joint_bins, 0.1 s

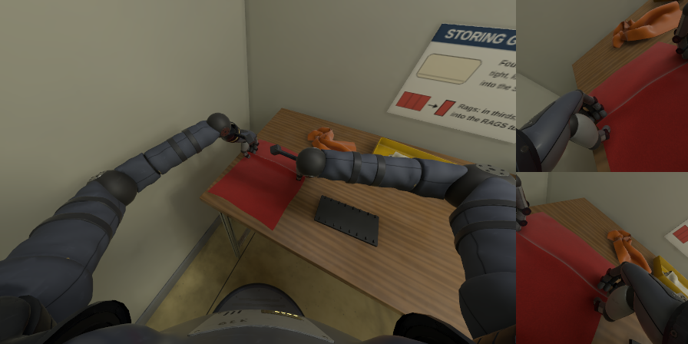R joints 75 38 -91 115 36 -92 106, 530 -141 864, 6 5 -100, 90 -44 3, 19, tips 16 34 122, 21 66 124, 4 70 124, -12 69 122, -28 71 110. L joints 63 26 -65 82 56 -59 18, 639 51 864, -1 -7 -100, -84 55 -3, 19, tips 16 -34 122, 21 -66 124, 4 -70 124, -13 -68 122, -27 -70 110. Torso joints 655. Base. Head 2 50. Camera 127 3 1362, 64 2 -77, 3 -100 0

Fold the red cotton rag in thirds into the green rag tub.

130 128 125 129 129 129 130 25 128 129 128 128 126 128 128 126 128 128 127 128 128 127 128 128 129 127 130 128 129 129 21 128 128 128 128 130 128 128 130 128 128 129 128 128 129 128 128 128 128 128 128 128
